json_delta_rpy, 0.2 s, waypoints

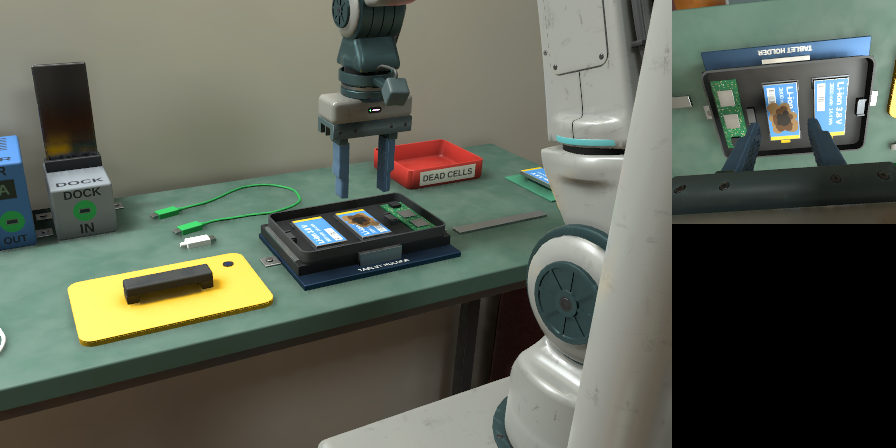R 469 7 89, 1 0 -100, 3 100 0, 51. Base. Camera -265 424 409, 81 -42 -41, -45 -89 1

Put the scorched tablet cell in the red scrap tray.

{"arm": {"position": {"x": 0.9, "y": -1.1, "z": -20.1}, "rotation": {"roll": 0.0, "pitch": 0.0, "yaw": 0.1}}, "base": {"forward": 0.1, "left": 0.0, "turn_left": 0.0}}
